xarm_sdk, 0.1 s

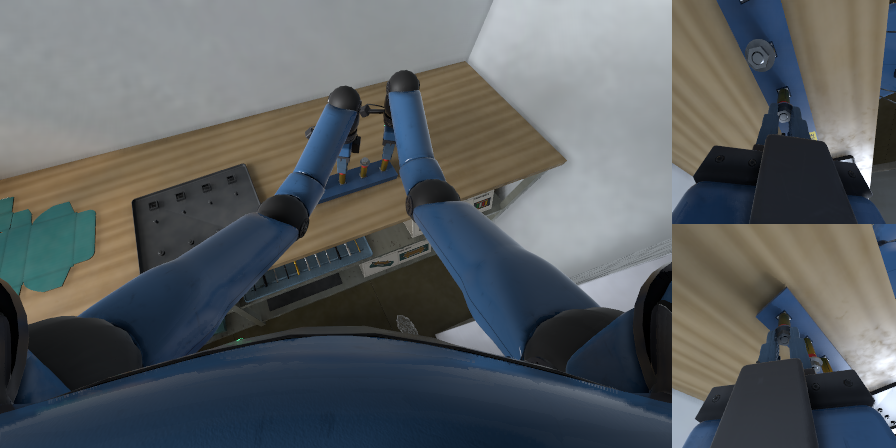R 695 -173 106, 0 0 -100, -98 17 0, 18. L 643 -30 105, 0 0 -100, -98 17 0, 18. Base. Camera 95 -1 756, 47 -1 -88, -2 -100 0
right.set_servo_cartesian([694.9, -173.1, 106.3, 179.8, -0.1, -100.0])
right.set_gripper_position(167)
left.set_servo_cartesian([642.7, -30.3, 105.2, -179.7, 0.0, -100.0])
left.set_gripper_position(167)
base.move(0.0, 0.0, 0.0)

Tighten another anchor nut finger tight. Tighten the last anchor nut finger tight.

right.set_servo_cartesian([695.3, -173.1, 105.9, 179.8, -0.1, -128.0])
right.set_gripper_position(123)
left.set_servo_cartesian([642.6, -30.9, 104.8, -180.2, -0.2, -127.9])
left.set_gripper_position(123)
